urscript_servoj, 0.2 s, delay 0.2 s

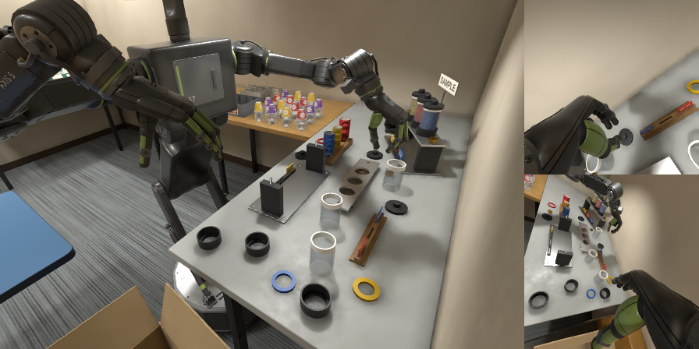R joints 94 64 -68 93 112 -83 -29, 473 -281 368, 0 -1 -100, 46 89 -1, 96, tips 15 -12 123, 21 106 124, 4 106 125, -13 107 122, -28 104 102. L joints 74 40 -63 90 47 -84 53, 610 225 239, 0 0 -100, -98 -19 0, 18, tips 16 -30 124, 23 -63 125, 6 -63 125, -10 -41 66, -21 -39 60. Torso joints 465. Base. Camera 873 -451 573, -64 56 -53, 69 72 -6
servoj([1.6363, 1.1137, -1.1920, 1.6269, 1.9519, -1.4473, -0.5125]) # right
rq_move(0) # right
set_thumb([0.015, -0.012, 0.123]) # right
set_index([0.021, 0.106, 0.124]) # right
set_middle([0.004, 0.106, 0.125]) # right
set_ring([-0.013, 0.107, 0.122]) # right
set_little([-0.028, 0.104, 0.102]) # right
servoj([1.2849, 0.6910, -1.0988, 1.5626, 0.8137, -1.4626, 0.9299]) # left
rq_move(208) # left
set_thumb([0.016, -0.030, 0.124]) # left
set_index([0.023, -0.063, 0.125]) # left
set_middle([0.006, -0.063, 0.125]) # left
set_ring([-0.010, -0.041, 0.066]) # left
set_little([-0.021, -0.039, 0.060]) # left
set_torso([0.465])
set_base([0.000, 0.000, 0.0000])

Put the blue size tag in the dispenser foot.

servoj([1.2742, 0.6875, -1.1018, 1.5584, 0.8048, -1.4519, 0.9333]) # left
set_thumb([0.016, -0.029, 0.124]) # left
set_little([-0.022, -0.040, 0.059]) # left
set_base([0.000, 0.000, 0.0001])
